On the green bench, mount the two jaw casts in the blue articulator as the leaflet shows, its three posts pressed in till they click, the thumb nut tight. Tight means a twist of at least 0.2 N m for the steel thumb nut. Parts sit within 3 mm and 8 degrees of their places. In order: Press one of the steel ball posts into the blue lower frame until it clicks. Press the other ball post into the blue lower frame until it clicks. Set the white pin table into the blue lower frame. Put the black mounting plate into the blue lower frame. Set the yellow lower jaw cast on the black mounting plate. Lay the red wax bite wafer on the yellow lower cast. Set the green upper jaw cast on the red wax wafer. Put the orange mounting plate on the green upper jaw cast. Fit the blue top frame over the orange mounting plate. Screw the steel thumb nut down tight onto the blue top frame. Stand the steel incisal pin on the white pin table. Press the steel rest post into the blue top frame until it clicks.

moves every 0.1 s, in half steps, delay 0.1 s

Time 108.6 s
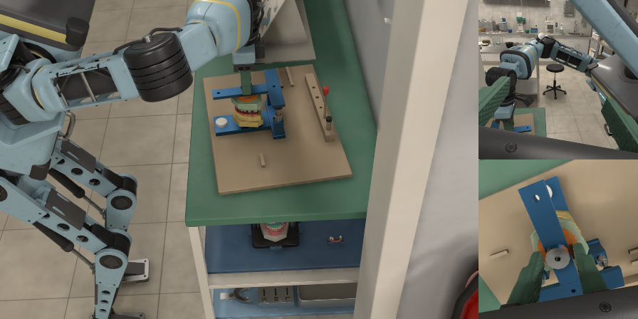C545 R492717531500600500482500598036e457653462 L458637596487507401403518514110e441705664

R500500500501396502500e502514495
R500500500500396500500
R500498500500394500500
R500500500500394500500e503514497
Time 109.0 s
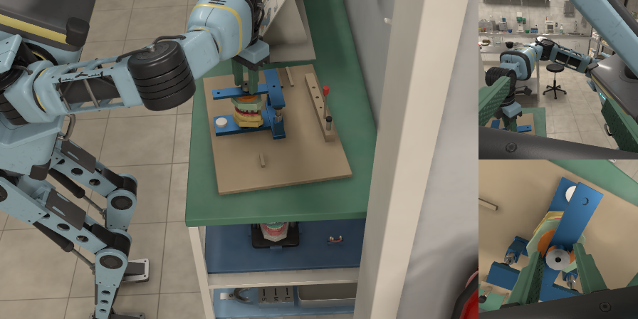C545 R492717531500600500418500557036e458657462 L458637596487507401403518515110e441705664

R500502500500396500500
R500502500500394500500e501508497
R500500500501396502500
R500498500501394502500
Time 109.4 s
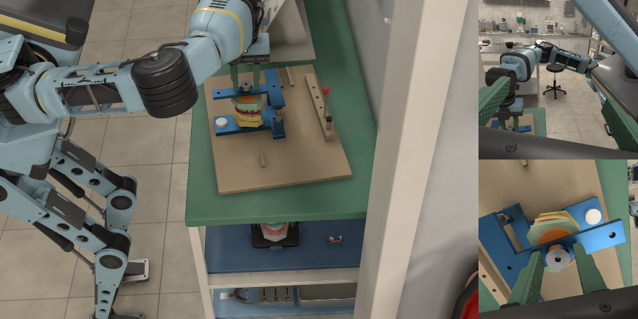C545 R492717531500600500404500472036e459659461 L458637596487507401403518514110e441705664

R500502500500396500500e503514497
R500500500502396499500
R498500501500396500500e501510497
R500500500500394500500
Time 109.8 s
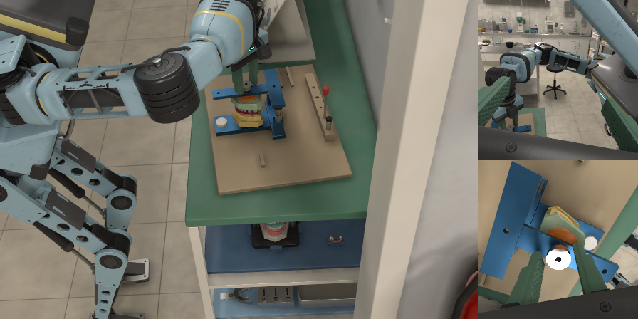C545 R492717531500600499451500413036e460663461 L458637596487507401403518515110e441705664

R500500500500394500500e503508501
R500500500501402502500
R500500500500440500500
hold
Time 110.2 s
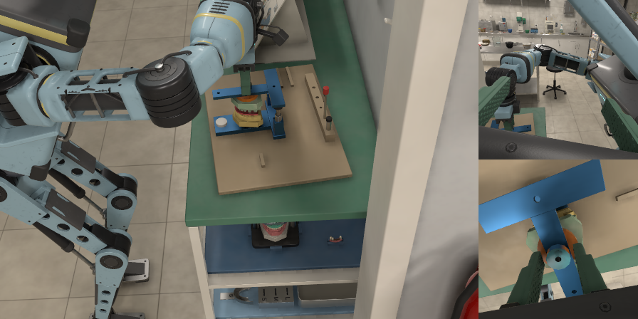C545 R492717531500600499512499401036e460665461 L458637596487507401403518515110e442705664

R499500498500498500500
hold
R500500500
hold
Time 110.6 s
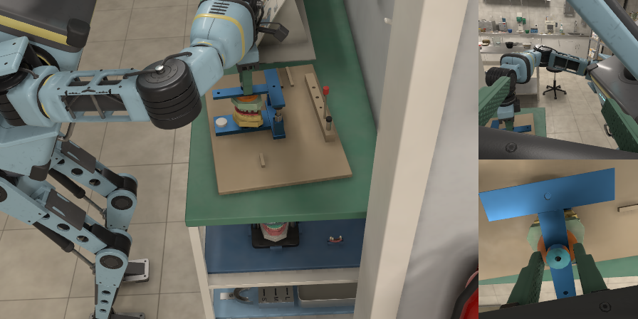C545 R492717531500600499516499401036e460665461 L458637596487507401403518514110e442705664

R500500500500502500464
hold
R500500500500502500500
hold
R500502500
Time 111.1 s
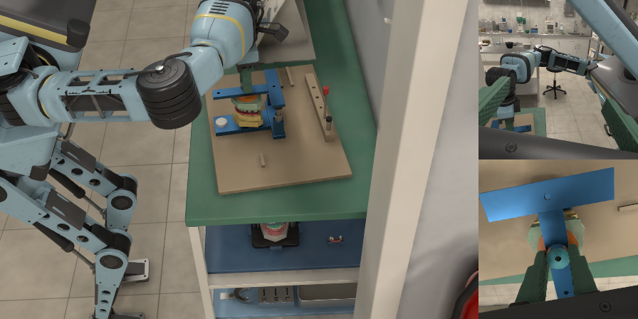C545 R492717531500600499514499401024e460665461 L458637596487507401403518514110e442705664

R500506500
R500510500500508500500
R500510500500544500500e500498500
R500510500500582500500e497492499
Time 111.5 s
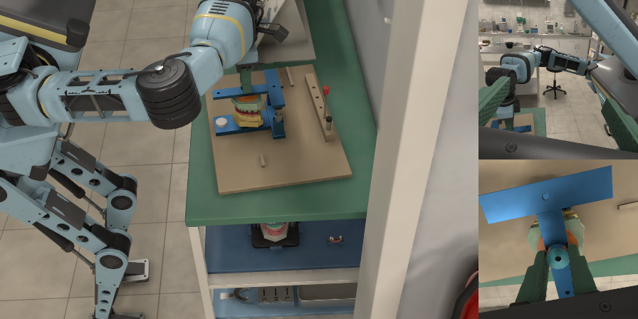C545 R492717531500600499501499400024e460664461 L458637596487507401403518514110e442705664

R500510500500600500500e498490501
R500510500500606500500e497490499
R500510500500606500500e500492500
R500510500500606500500e500494500
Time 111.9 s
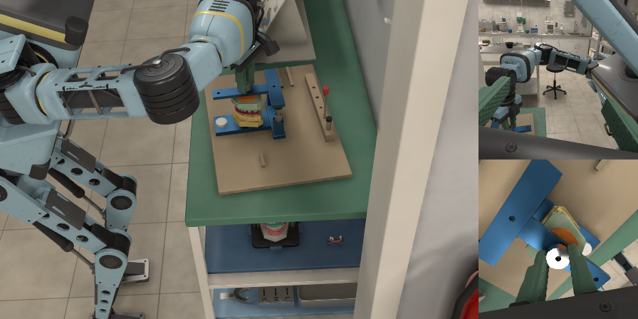C545 R492717531500600500432500427024e459661461 L458638596487507401403518514110e441705664

R500510500498606501500e498494501
R499510498498606501500e497494499
R499510498500606500500e497492499
R499510498498606501500e499492503
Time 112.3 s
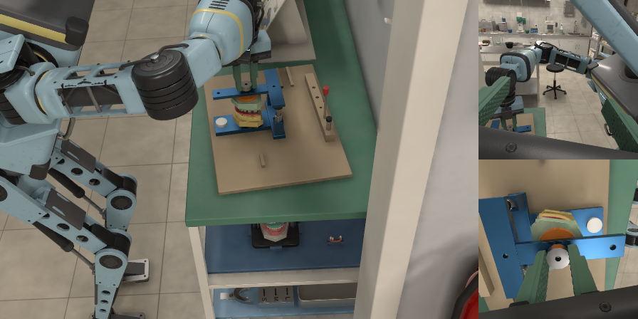C545 R492717531500600500400500506024e459659461 L458638596487507401403518515110e441705664

R500510500498606501500e498486505
R500510500498606501500e497486503
R499510498498606501500e500492504
R499510498500606500500e499492503
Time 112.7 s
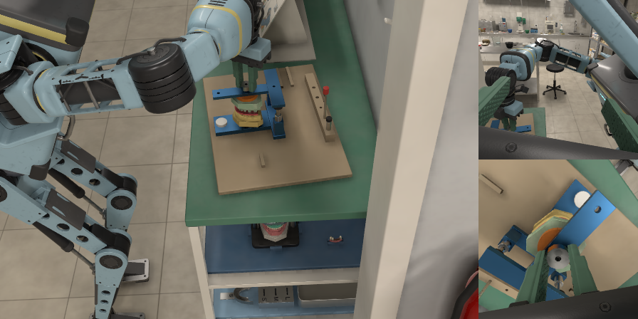C545 R493717531500600500434500575024e458656462 L458637597487507401403518514110e441705664

R499510498500604500500e497486503
R500510500498606501500e498488507
R498510501498606501500e499488509
R498510501498606501500e496484506
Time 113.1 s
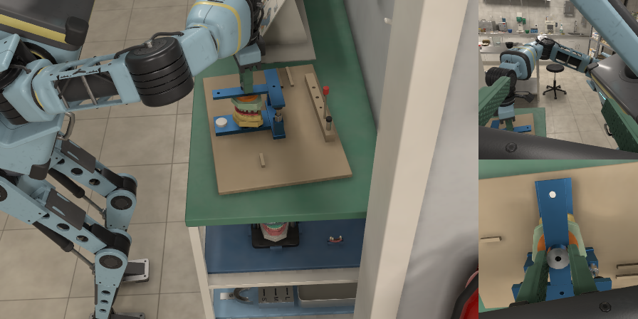C545 R493717531501600500505500600024e457653462 L458637596487507401403518515110e441705664

R497510499500606500500e496482508
R500510500500606500500e496484506
R498510501498606501500e496486508
R498510501498606501500e495482510
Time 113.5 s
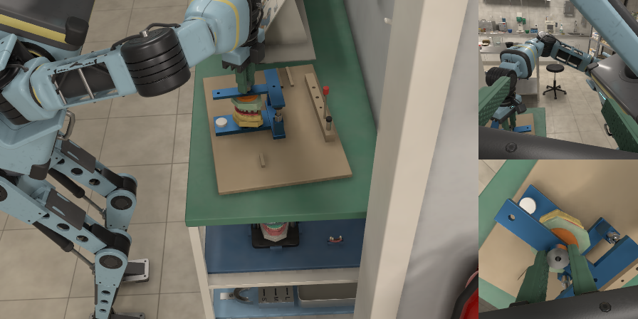C545 R493717531501600499567500574024e456649464 L458637596487507401403518515110e441705664

R498510501500606500500e495482508
R500510500500600500500e496486508
R500510500500562500500e498492507
hold
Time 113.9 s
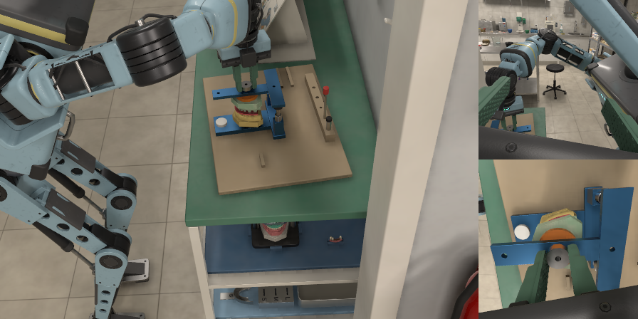C545 R492717531501600499598499518024e455645465 L458637596487507401403518515110e441705664

R500510500500504500500
hold
hold
R500506500
R500500500500500500512
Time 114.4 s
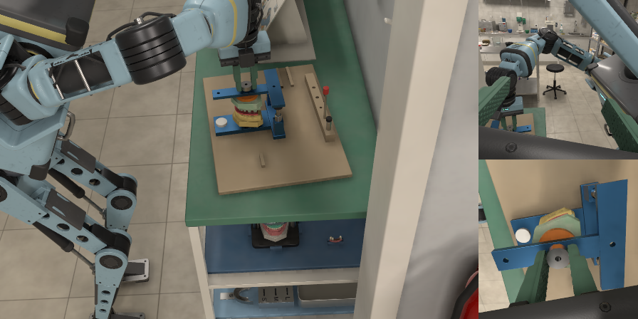C545 R492717531501600499599499516024e455645465 L458637596487507401403518514110e441705664

hold
hold
hold
R501500502500494500500
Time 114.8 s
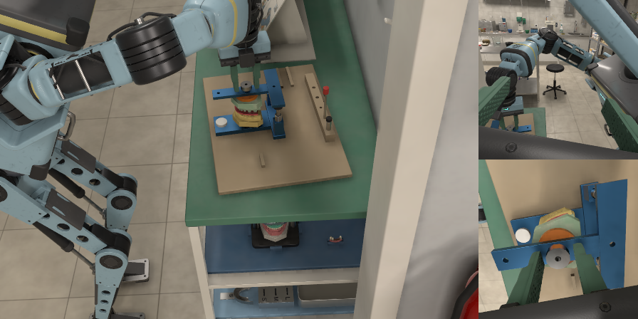C545 R492717531501600499599499516036e455645465 L458637596487507401403518514110e441705664

R501500502501456502500
R500500500501416502500e506516493
R499502498500400500500
R500500500500396500500
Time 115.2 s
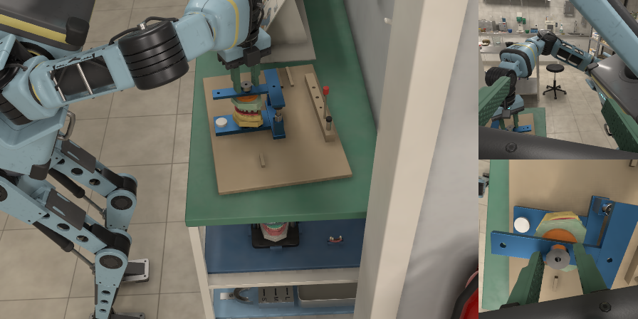C545 R493717531501600500578500562036e456648464 L458637596487507401403518514110e441705664

R500502500500394500500e505522492
R500500500500394500500
R500500500500396500500e504516494
R500500500501396502500
